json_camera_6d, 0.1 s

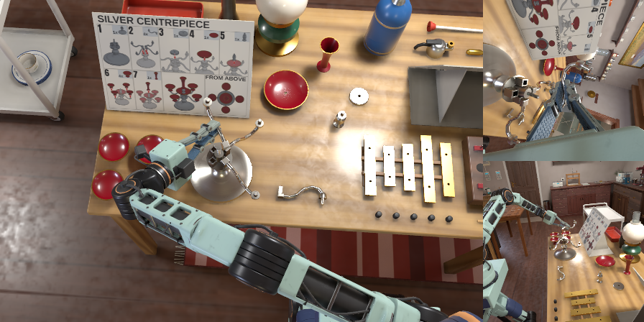R -71 -77 1259, 58 -56 59, -13 -78 -61, 6. Base. Camera 1381, 1 -35 -94
{"arm": {"position": [-0.071, -0.077, 1.259], "rotation": [-0.806, -0.275, 0.524, -0.132, -0.780, -0.611], "gripper": 0.006}, "base": [0.000, 0.000, 0.000]}

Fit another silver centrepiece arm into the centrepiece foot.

{"arm": {"position": [-0.099, -0.092, 1.277], "rotation": [-0.805, -0.126, 0.580, -0.275, -0.786, -0.553], "gripper": 0.006}, "base": [0.000, 0.000, 0.000]}
